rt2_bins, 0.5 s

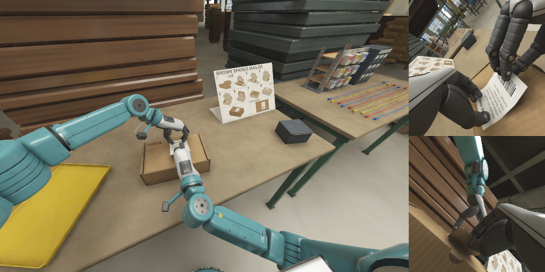R 515 -21 934, 85 -1 -53, 53 2 85, 0, tips 15 40 123, 21 51 124, 5 51 125. L 597 -19 919, 9 -3 -100, -11 99 -4, 31, tips 15 -24 124, 21 -69 125, 4 -70 125. Base. Head -15 42. Camera 164 -22 1327, 71 -19 -67, -26 -97 0

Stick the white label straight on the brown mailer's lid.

0 128 128 128 128 128 128 255 127 121 131 129 133 130 128 131 129 110 128 124 128 128 128 173 128 128 128 128 128 128 128 128 128 128 128 128 128 128
